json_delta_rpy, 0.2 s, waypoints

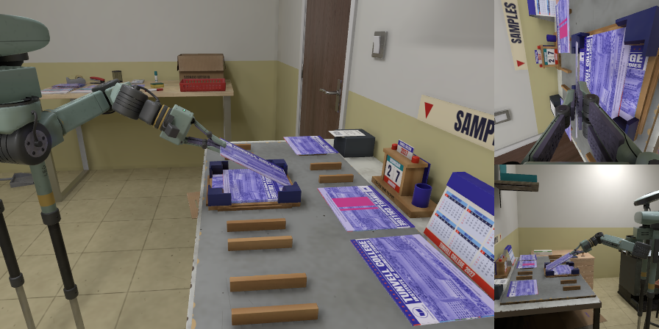R 693 183 1003, 82 32 -48, -45 -18 -88, 2. Base. Camera 1008 -608 1275, -27 89 -36, 96 29 0

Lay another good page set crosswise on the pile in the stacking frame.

{"arm": {"position": {"x": -0.4, "y": -0.6, "z": -5.0}, "rotation": {"roll": 0.1, "pitch": -0.1, "yaw": -0.3}, "grip": 0.14}, "base": {"forward": -0.4, "left": 0.3, "turn_left": 0.0}}
